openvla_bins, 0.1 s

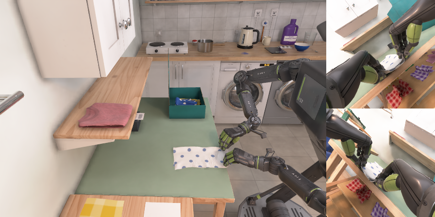R 324 211 1159, -54 83 18, -72 -34 -61, 0, tips 15 39 125, 21 50 126, 5 49 126, -12 47 122, -27 49 109. L 315 259 1083, -61 47 63, 66 75 8, 0, tips 16 -36 125, 22 -49 125, 5 -46 125, -13 -47 122, -28 -49 109. Base. Camera 1625, -3 -86 -51

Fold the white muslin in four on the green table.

123 121 125 128 128 128 0 128 128 128 128 128 128 128 128 128 128 128 128 128 128 128 123 122 124 126 136 127 0 128 128 128 128 128 128 128 128 128 128 128 128 128 128 128 128 128 128
